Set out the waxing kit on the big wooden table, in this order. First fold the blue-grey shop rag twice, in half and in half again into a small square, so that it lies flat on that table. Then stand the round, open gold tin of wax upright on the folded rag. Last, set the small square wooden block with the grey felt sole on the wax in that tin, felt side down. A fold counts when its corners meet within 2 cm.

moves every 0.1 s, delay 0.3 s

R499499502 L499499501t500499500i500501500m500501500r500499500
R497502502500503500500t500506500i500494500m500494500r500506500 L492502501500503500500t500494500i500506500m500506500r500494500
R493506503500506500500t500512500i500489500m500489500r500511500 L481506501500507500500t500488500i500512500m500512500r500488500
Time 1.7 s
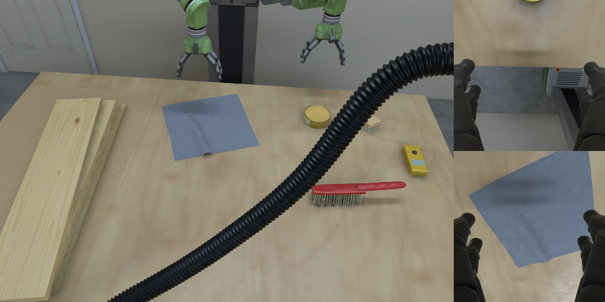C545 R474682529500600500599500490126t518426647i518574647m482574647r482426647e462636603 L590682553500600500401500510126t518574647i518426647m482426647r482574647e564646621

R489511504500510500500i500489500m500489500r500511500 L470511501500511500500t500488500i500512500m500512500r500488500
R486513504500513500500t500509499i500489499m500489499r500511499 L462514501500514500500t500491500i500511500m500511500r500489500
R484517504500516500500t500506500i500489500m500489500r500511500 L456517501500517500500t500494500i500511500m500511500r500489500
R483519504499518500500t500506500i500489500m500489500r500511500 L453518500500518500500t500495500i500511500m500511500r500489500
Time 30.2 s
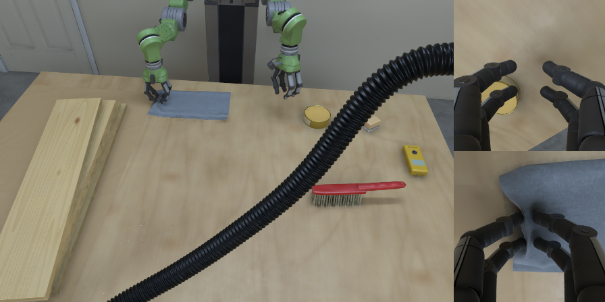C545 R430723544500600500600500491023t518480647i518519646m482519646r482481647e442674620 L553697520501598482445515582031t518523647i518477646m482477646r482523647e550661604

R500487501 L492502501501503500500
R500477500500501500500 L483503501501505500500
R500475495500507500500 L475505501502507499500
R499480490500515500500 L470507501502509499500
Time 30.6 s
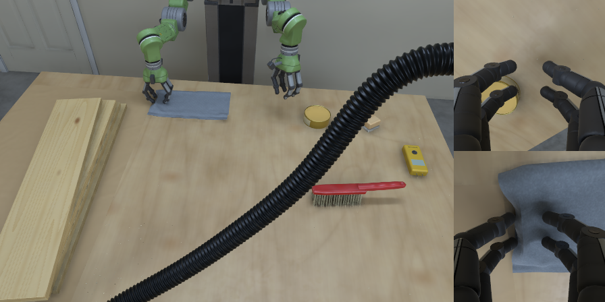C545 R430721544500600500600500491031t518476647i518523647m482524646r482477647e442673619 L551698520501599483446515583031t518523647i518477646m482477646r482523647e550661604

R499488489500522500500 L465509500503511499500
R499495491500528500500 L462509500503512499500
R500498491500530500500 L461509500503512500500
R500499490500531500500 L461509501503512500500
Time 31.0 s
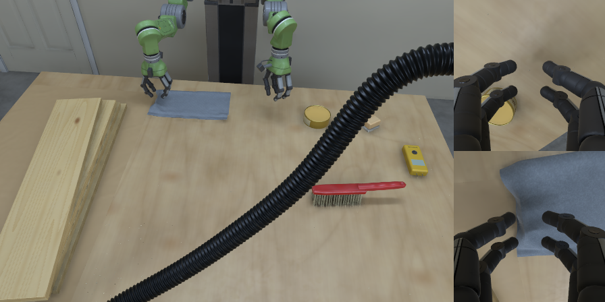C545 R430713541500600500597500476031t518476646i518523647m482523646r482477647e442669615 L541700520500599486456513589031t518523647i518477646m482477646r482523647e545661603

R500499489500531500500 L460510501503512499500
R499500488500531500500 L461510501503512499500
R499501488499531500500 L461509501503512500500
R499501488499531500500 L461509501503512500500
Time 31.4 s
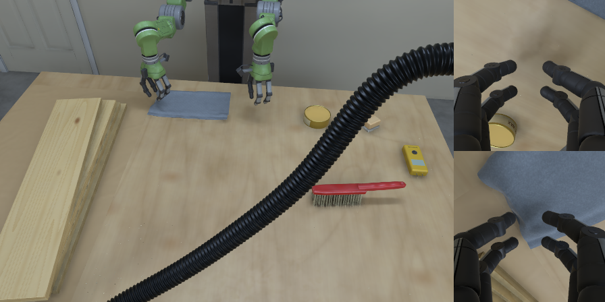C545 R429712536500600500577500437031t518476646i518523647m482523646r482477647e441668610 L524705520499600491472509596031t518523647i518477646m482477646r482523647e537659600

R500500488500531500500 L461509500502512500500
R500500488500530500500 L463509500502512500500
R500500489499528500500e499494493 L468508501502510500500e481492489
R500500490499526500500e499490490 L472506501502508500500
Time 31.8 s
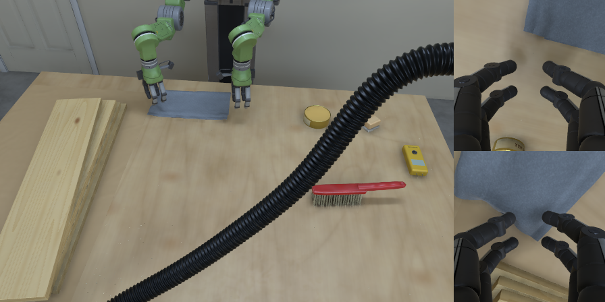C545 R429713530500600500536500407031t518476646i518523647m482523646r482477647e441666605 L505710520499600496492504600031t518523647i518477646m482477646r482523647e529655596

R500500493500521500500 L478505502501507500500
R500498495500515500500 L484502501501505500500
R501500499500508500500 L492502502501503500500
L498499501
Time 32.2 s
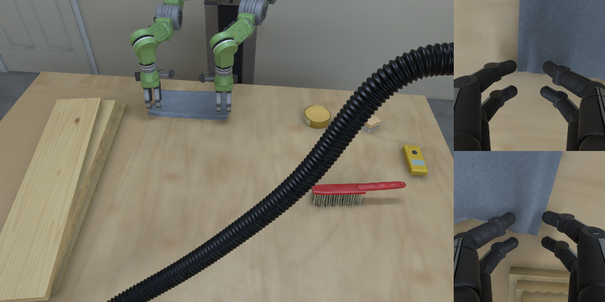C545 R429714525500600500502500400031t518476646i518523647m482523646r482477647e440662601 L493713519500600499504501600031t518523647i518477646m482477646r482523647e521652592

hold
hold
hold
hold
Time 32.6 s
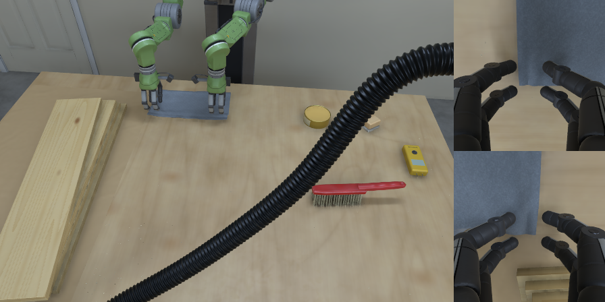C545 R429714524500600500492500400031t518476646i518523647m482523646r482477647e440661600 L490714519500600501508499600031t518523647i518477646m482477646r482523647e520650591

L502499502
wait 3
R498505500499503501500t500505500i500496500m500496500r500504500 L504504499499500500500t500496500i500504500m500504500r500496500
R496511499499505501500t500506499i500491498m500491498r500509498 L505511496t500494498i500508498m500508498r500491497
R497516499500504500500t500501500i500498500m500499500r500502500 L504517496t500498500i500501500m500501500r500498500
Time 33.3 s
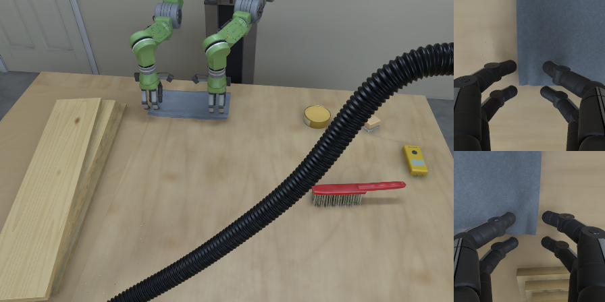C545 R429714524500600500492500400031t518476646i518523647m482523646r482477647e440661600 L490714519500600501508499600031t518523647i518477646m482477646r482523647e520650591

R500518500t500504499i500495499m500495499r500506499 L503518498t500498499i500503499m500503499r500496499
R501516502t500510496i500487495m500487495r500514495 L502516501t500492498i500511497m500511497r500489497
R501511502t500502500i500497500m500498500r500503500 L501512503t500499500i500501500m500501500r500499500
R501505502t500497501i500504501m500503501r500496501 L501505503t500495499i500508498m500508498r500492498
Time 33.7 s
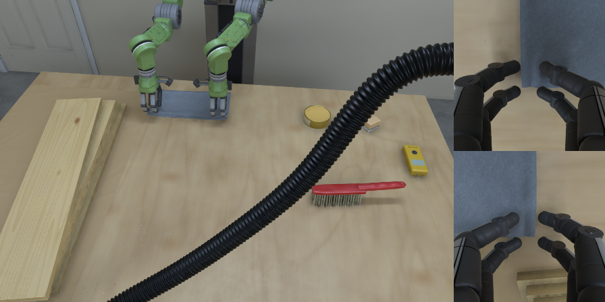C545 R427721523500600500487500401022t518480646i518518646m482519646r482482646e440662600 L491721517500600500508500600023t518519646i518481646m482481646r482518646e520650589

Rm500508503 Lt500505502i500494503m500494503r500507503
Ri500506502m500505502 Li500495502m500495502r500506502
Rt500499501r500496501
Lt500503501r500505501
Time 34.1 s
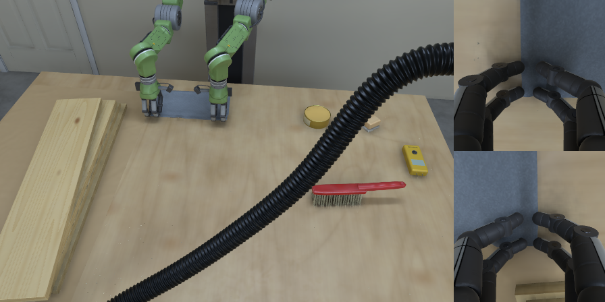C545 R427724523500600500487500401019t518482646i518517646m482517646r482484646e440663600 L491724517500600500508500600012t518515645i518487644m482487644r482512645e520651589

Lt500502501r500504501
R500501502t501499501r500498501 L501501502t500502501
Rr500498501 L501502503r500503501
R501502502 L501503503
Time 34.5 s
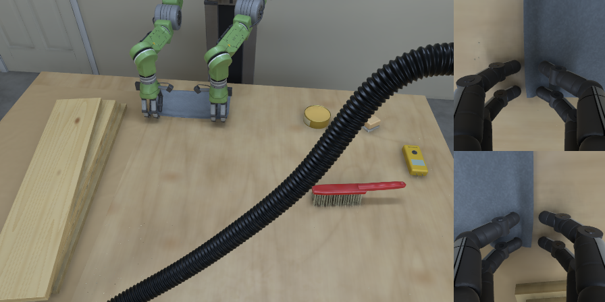C545 R427724523500600500487500401022t518481647i518519647m482519647r482482646e440663600 L491724517500600500508500600021t518518646i518481646m482481646r482518646e520651589

R501502502t500499500r500498501
hold
hold
Rt500504500i500496500m500496500r500503501 Lt500497500i500503500m500504500r500498501
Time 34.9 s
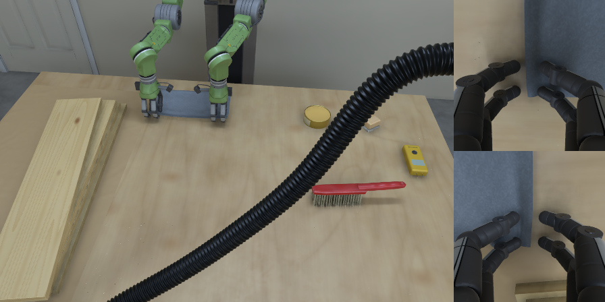C545 R427724523500600500487500401022t519481647i518519647m482519647r482481646e440663600 L491724517500600500508500600022t518519647i518481646m482481646r482519646e520650589

Rt500505500i500495500m500495500r500504500 Lt500495500i500505500m500505500r500496500
Ri500495500m500495500r500505500
Rt500505500i500494500m500495500r500505500 Lt500495500i500505500m500505500r500496500
Rt500505500i500495500m500495500r500504500 Lt500496500i500505500m500505500r500496500
R501503501i500495500m500495500r500504500 Lt500496500i500505500m500505500
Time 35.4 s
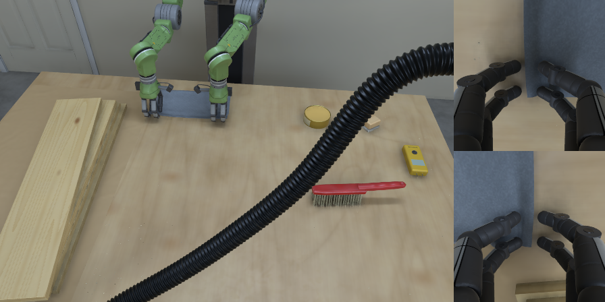C545 R427724523500600500487500401015t519485647i518516647m482516647r482484646e440663600 L491724517500600500508500600015t518515646i518484646m482484647r482516646e520650589

Rt500504500i500494500m500495500r500504500 Lt500496501i500505500m500505500r500497501
Rt500504501i500495500m500495500r500504501 Lt500496501i500505500m500505500r500497501
Rt500504501i500495500m500495500 Lt500496500i500505500m500505500r500496501
R500502502t500505500i500494500m500495500r500504501 Lt500495500i500505500m500505500r500496500
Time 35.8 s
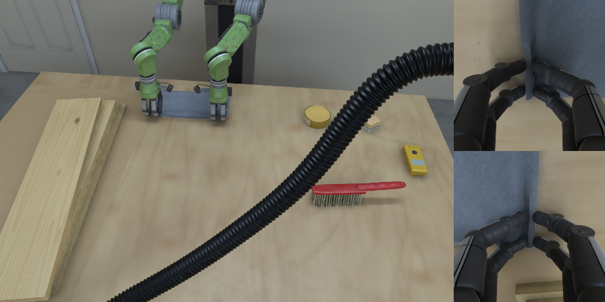C545 R427724523500600500487500401004t519491646i518511647m482510647r482490646e440662600 L491724517500600500508500600005t518510646i518489647m482489647r482512646e520650589

R500503502i500493499m500494499r500505500 L501504502t500495500i500506499m500505500r500495500
Rt500501499i500497499m500493499r500506500 Lt500494500i500507500m500506500r500494500
Rt500504499i500494498m500493498r500504499 Lt500499499i500503499m500507499
Rt500514493i500480490m500481490r500517491 L501504502t500491496i500513494m500512494r500489495
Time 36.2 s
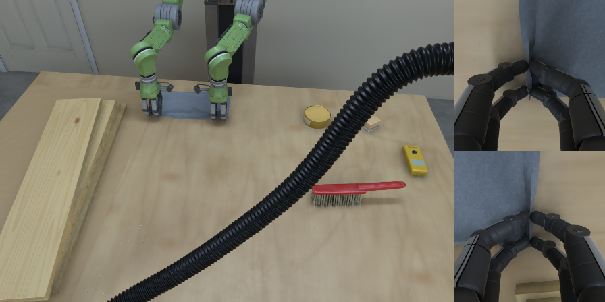C545 R428723523500600500487500401000t519493648i518509648m482508648r482492647e440662600 L491723517500600499508501600000t518507647i518491648m482493647r482509647e520650589

Rt500522488i500469482m500469481r500529482 Lt500481490i500527485m500526485r500475486
Rt500528483i500461474m500462474r500536475 Lt500472484i500537476m500537475r500464477
R500503502 L501503502t500471483i500539474m500538474r500462475
hold
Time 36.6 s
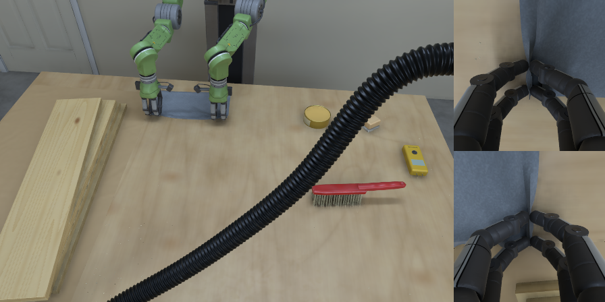C545 R428723523500600500487500401000t519493648i518508648m482507648r482493648e440662600 L491723517500600500508500600000t518507648i518491648m482494648r482509648e520650588

Rr500532478
Rm500466476
hold
Rm500466476
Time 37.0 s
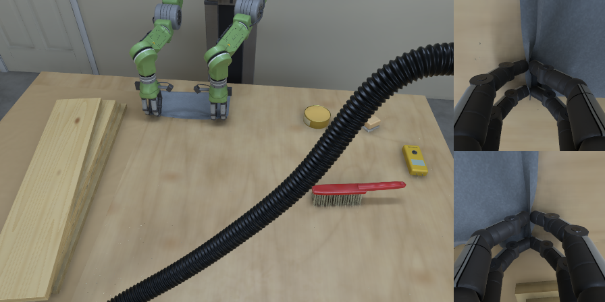C545 R427723523500600499487500401000t519494647i518508648m482505647r482496646e439663600 L491723517500600500508500600000t518506648i518491648m482494648r482508647e520650588

hold
R501497504 L502497505
R502487508 L502487509
R502478513 L502478514
R502475520 L503475520
R503478523 L504479523
R503482520 L503483520
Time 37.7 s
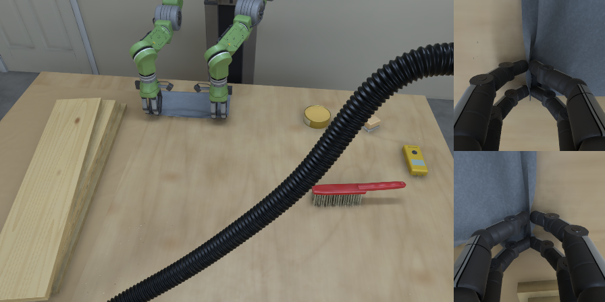C545 R428720525500600500487500401000t519494647i518508648m482505647r482496646e440665602 L491720519500600500508500600000t518505648i518491648m482494648r482508647e521654592

R502489513 L502489513
L501496505
hold
R500499500
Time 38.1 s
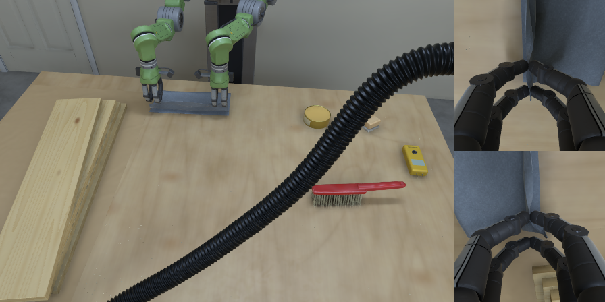C545 R429712533500600499487499401000t519494647i518508648m482505647r482496646e441669608 L492712527500600499508501600000t518505648i518491648m482494648r482508647e523657599

L501499502
hold
hold
R502499503
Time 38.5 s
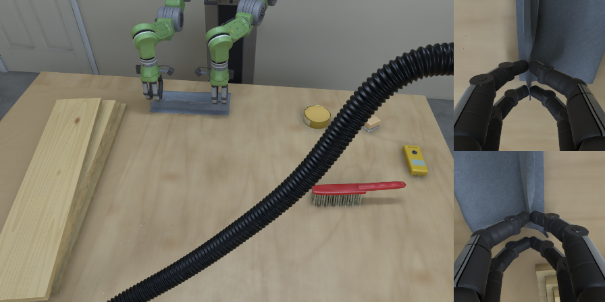C545 R428712533500600500487500401000t519494647i518508648m482505647r482496646e440668608 L492712527500600500508500600000t518505648i518491648m482494648r482508647e523657599

hold
hold
hold
hold
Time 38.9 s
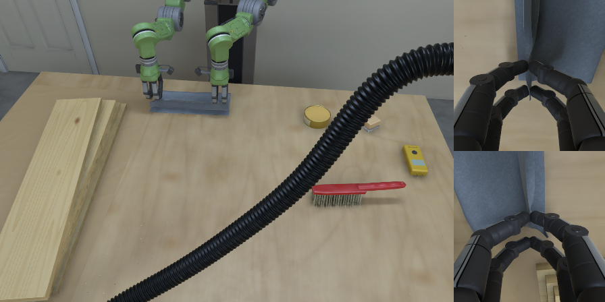C545 R429712534500600500487500401000t519494647i518508648m482505647r482496646e441668608 L492712528500600500508500600000t518505648i518491648m482494648r482508647e523657599

hold
R500497503 L501498503
R501491511 L502492510
R503484520 L502484519
R504478528 L503477528
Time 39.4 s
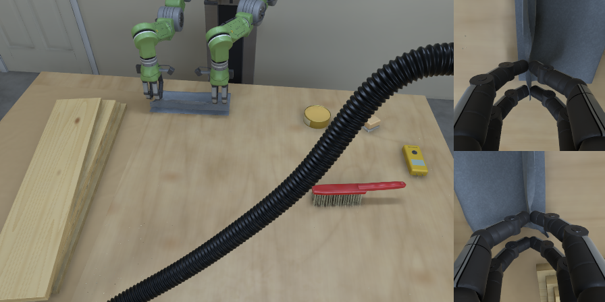C545 R429712534500600500487500401000t519494647i518508648m482505647r482496646e441668608 L492712528500600500508500600000t518505648i518491648m482494648r482508647e523657599

R504474534 L504474533
R504473537500500500500 L505473536
R505473537499500501500 L505474537500500500500
R505475538493500502500 L504475537496500502500
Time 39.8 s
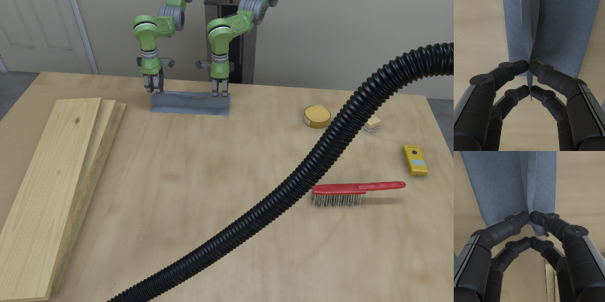C545 R430703544500600499487499401000t519494647i518508648m482505647r482496646e442668616 L493703538500600499508501600000t518505648i518491648m482494648r482508647e525657607

R505477540488500502500e509497554 L504477538493500504500e507502520
R505478540485500503500e509505555 L505478539492500505500e516509539
R505479537485500503500e508511550 L505480538491500506500e517508541
R504485532488500502500t500526484 L505485531493500505500
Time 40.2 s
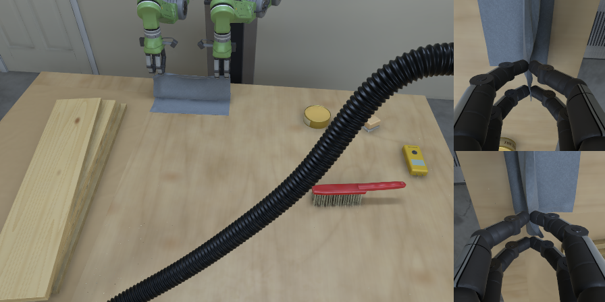C545 R431694558498600491487491401000t519494647i518508648m482505647r482496646e445665635 L495694551498600494508506600000t518505648i518491648m482494648r482508647e529658622

R503488523491500502500 L503489521495500503500
R501494511 L501495511
hold
Lr500464476
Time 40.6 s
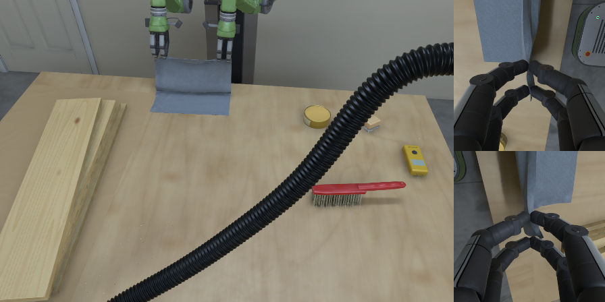C545 R433685573494595469488469406000t519495647i518508648m482505647r482496646e447670653 L496685566490598481507519598000t518505648i518491648m482495648r482508647e535661636

hold
R501499502
hold
hold
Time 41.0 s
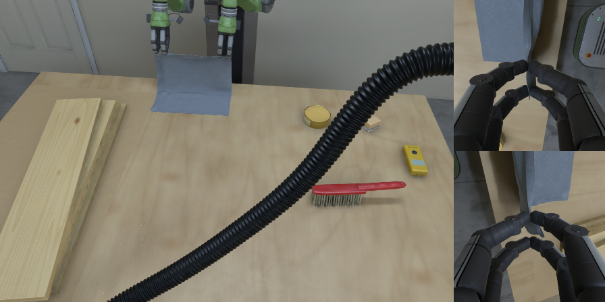C545 R432685573494595469488469406000t519495647i518508648m482505647r482496646e448670654 L496685566490598482507519598000t518505648i518491648m482495648r482507647e536661637

R501500500 L500500502
L500500501
hold
Le499508497
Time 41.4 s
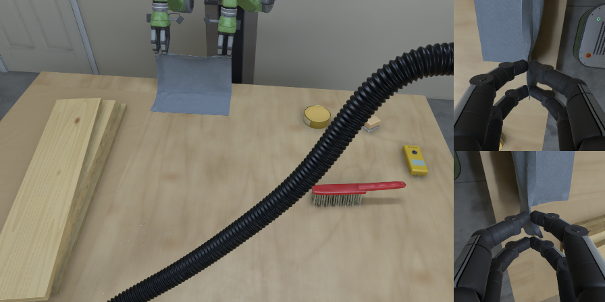C545 R433685573494595469488469406000t519495647i518508648m482505647r482496646e448670654 L496685567490598482507519598000t518505648i518491648m482495648r482507647e536661637

Re500499500 Le498508496
hold
hold
hold
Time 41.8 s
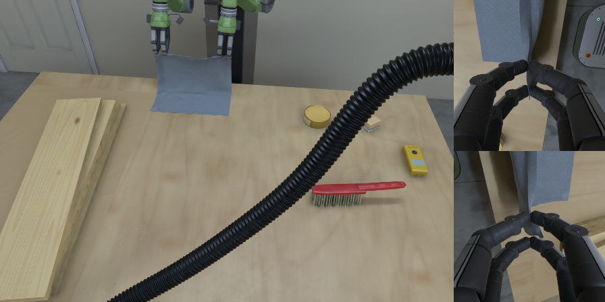C545 R433685573494595469488469406000t519495647i518508648m482505647r482496646e448670654 L496685567490598482507519598000t518505648i518491648m482495648r482507647e535662636

hold
R500506492502500499500 L500506492501500499500
R499513481504500499500 L499513481503500499500
R498519471507499499500 L498519471504499498500
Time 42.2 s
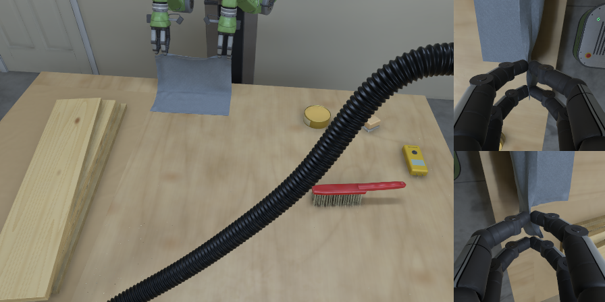C545 R433685573494595469488469406000t519495647i518508648m482505647r482496646e448670654 L496685566490598482507519598000t518505648i518491648m482495648r482507647e535663636

R498522465508499499500 L498523467505499497500e490496473
R498524463508499498500 L498524465505500497500
R498524464508499498500 L498524466504500498500
R498523465508499498500 L498524466504500498500
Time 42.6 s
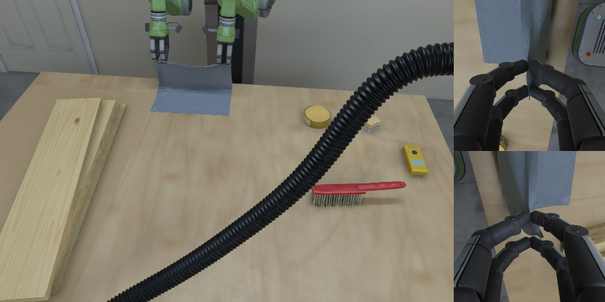C545 R432694560496598480488480403000t519495647i518508648m482505647r482496646e446669642 L495695554494599489507511599000t518505648i518491648m482495648r482507647e532662626

R498523466508500499500 L498524467504500497500
R498525466508500499500 L498526467504500497500
R498528468508499498500 L498529469504500498500
R498530473 L498531474502500499500
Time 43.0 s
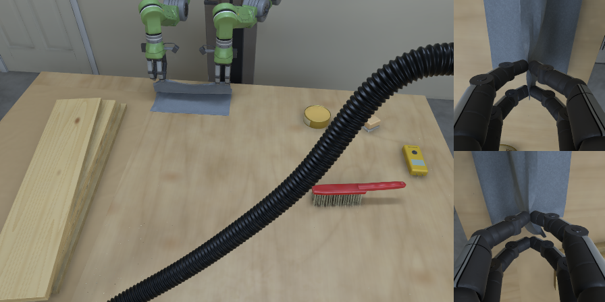C545 R431704546499600492488492401000t519495647i518508648m482505647r482496646e443666624 L494704541498600496507504600000t518505648i518491648m482495648r482507647e527660612

R498531479 L499531480
R499527487 L500526487
R500520493 L500519492
R501511497 L501510497
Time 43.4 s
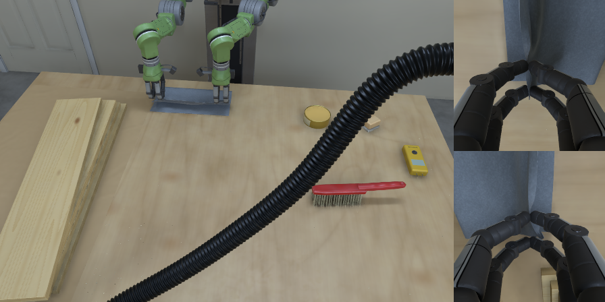C545 R430719533501600501489501401000t519495647i518508648m482505647r482496646e441664610 L493719528500600501507499600000t518505648i518491648m482495648r482507647e524658600

L501503500
hold
hold
hold
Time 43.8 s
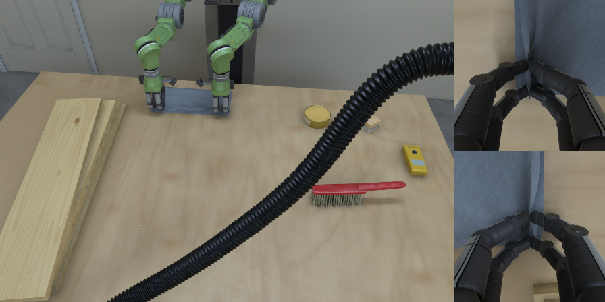C545 R430723532501600500489500401000t519495647i518508648m482505647r482496646e441665609 L493723526500600500507500600000t518505648i518491648m482495648r482507647e523659598

hold
R500499501
R500499500 L500499500
hold
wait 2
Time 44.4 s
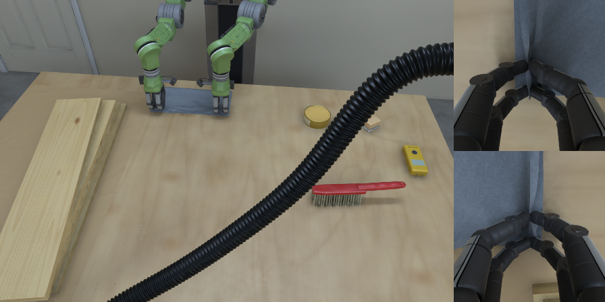C545 R430723531501600499489499401000t519495647i518508648m482505647r482496646e441665608 L493723526500600500507500600000t518505648i518491648m482495648r482507647e523659598

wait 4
R500499501t500525485i500463475m500467477r500532479 Lt500474484i500538476m500535476r500466478
Rt500513491i500477485m500481487r500518488 Lt500486491i500524486m500521486r500479487
Rt500494498i500500496m500504497r500496498 Lt500506497i500500496m500497496r500502497
Rt500483500i500514499m500517500r500482501 Lt500517499i500486499m500483499r500515500
Rt500482501i500517500m500517501 Lt500518500i500483500m500481500r500518501
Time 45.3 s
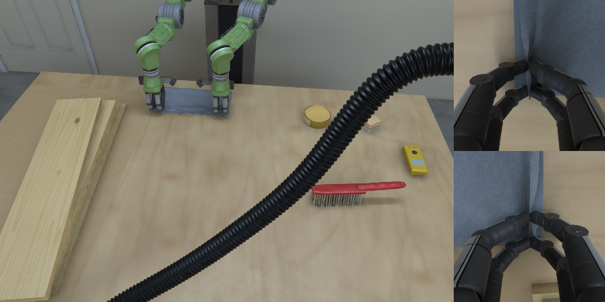C545 R430723531501600499489499401000t519495647i518508648m482505647r482496646e441665608 L493723526500600500507500600000t518506648i518491648m482495648r482507647e523659598

Rt500485501r500485502 Li500484501m500482501r500516502
Rt500495500i500507500 Lt500505500i500493500m500492500r500507500
Lt500499500i500499500m500499500
R501497502t500502500 L501496502t500499500r500499500
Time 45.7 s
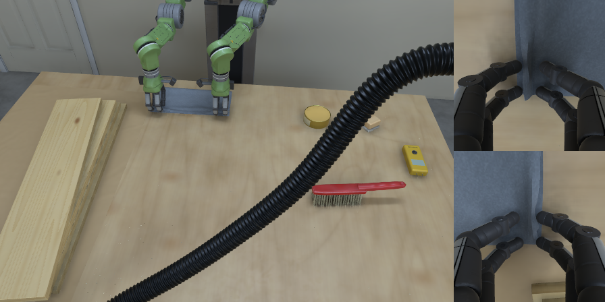C545 R430723531501600499489499401031t519476647i518523647m482521647r482479647e441665608 L493723526500600500507500600032t518524647i518477647m482476646r482523647e523659598

R501490502t500501500 L501485502t500499500
R500483502 L502477503500498500500
R499477502 L503477507500491500500
R496474505 L504482511500483500500e502501505
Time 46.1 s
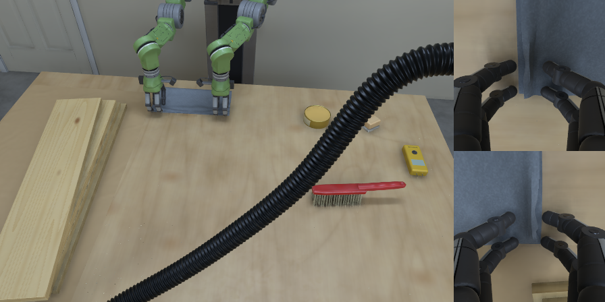C545 R430721531501600499489499401030t519477647i518523646m482523647r482477647e441665609 L493720526500600500507500600031t518523647i518477647m482477646r482523647e523658598

R489473510e498493499 L503489510500476500500e502501505
R482475515 L503495508500471500500
R478479518 L503499508500470500500
R476481520501500500500 L503499508500470500500
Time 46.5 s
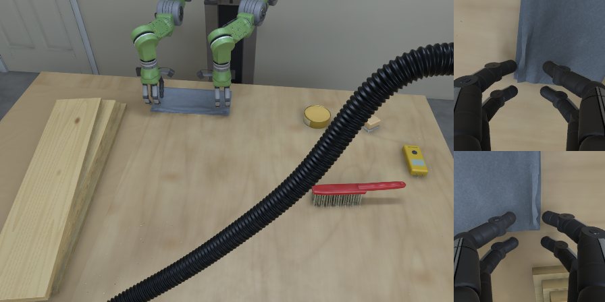C545 R427711533500600499489499401030t519477647i518523646m482523647r482477647e440662609 L494713529500600499485501599030t518523646i518477647m482477646r482523647e524658601

R476481520 L503499509500469500500
R476482520 L503500510500469500500
R475482520 L504501510500469500500
R476482520 L504501510500470500500
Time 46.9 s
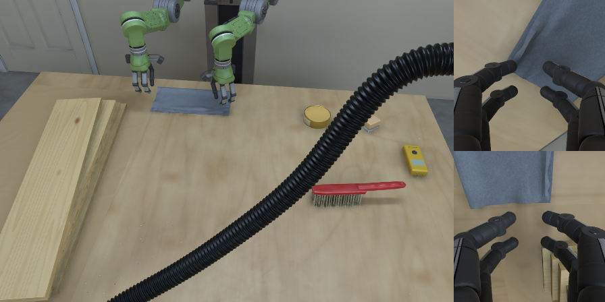C545 R417703541501600499489499401030t519477647i518523646m482523647r482477647e436660614 L495713532500600499443500582030t518523646i518477647m482477646r482523647e525657604

R477483519 L504501511500470500500
R478484518 L504501511500470500500
R482486515 L503501509500472500500
R485488513 L503501508500476501500e502502504
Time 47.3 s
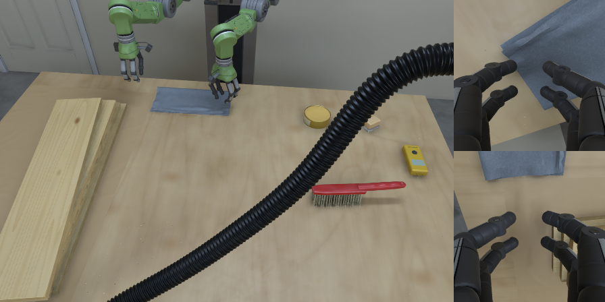C545 R406695549501600499489499401030t519477647i518523646m482523647r482477647e431656619 L496713536500600499413500549030t518523646i518477647m482477646r482523647e527656608

R489490510e496495501 L503500507500482501500e502502503
R492493508e497500499 L503500505500487500500e501500501
R497496505e500484504 Le499499498
L501500502500498500500
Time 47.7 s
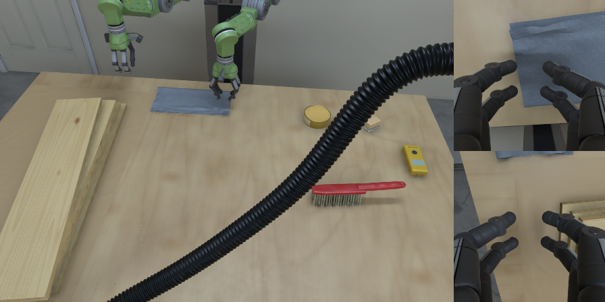C545 R399690554501600499489499401030t519477647i518523646m482523647r482477647e429653621 L497714539500600499401500515030t518523646i518477647m482477646r482523647e528657611

hold
L501499501
hold
Le499504497
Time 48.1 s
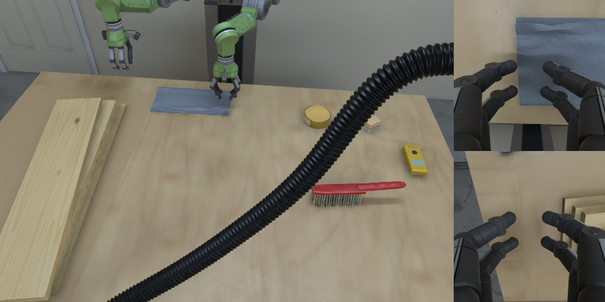C545 R398690555501600500489500401030t519477647i518523646m482523647r482477647e429649623 L498714540500600500400500509030t518523646i518477647m482477646r482523647e528657611

L501507500
R501499501 L501519500501499500500
L502523500
L502522501500499500500
L501513501
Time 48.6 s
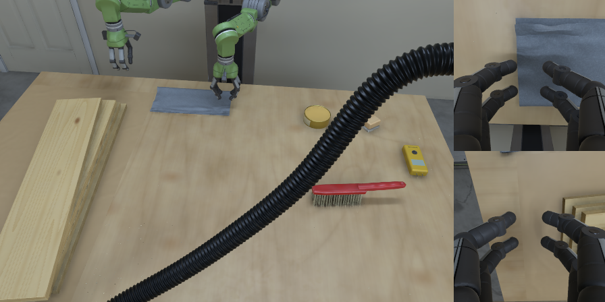C545 R398690555501600500489500401030t519477647i518523646m482523647r482477647e429649623 L497716540500600500400500509030t518523646i518477647m482477646r482523647e528659611

hold
L501502502
Lr500501500
Li500501500r500500501
